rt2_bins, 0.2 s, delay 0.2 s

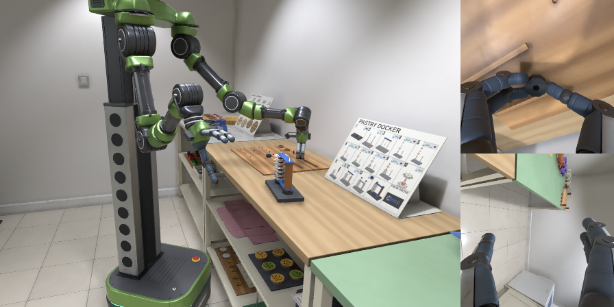R 533 -537 227, 74 -50 -45, 38 -25 89, 126, tips 0 -75 146, 12 74 147, -12 74 147. L 690 259 27, 0 0 -100, -3 100 0, 21, tips 0 19 129, 12 -19 131, -12 -18 131. Base. Camera 823 -1360 482, -29 92 -26, 95 30 1

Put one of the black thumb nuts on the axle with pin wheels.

0 128 128 128 128 128 128 0 128 128 128 128 128 128 128 128 128 103 103 131 128 128 114 243 128 128 128 128 128 128 128 128 128 128 128 128
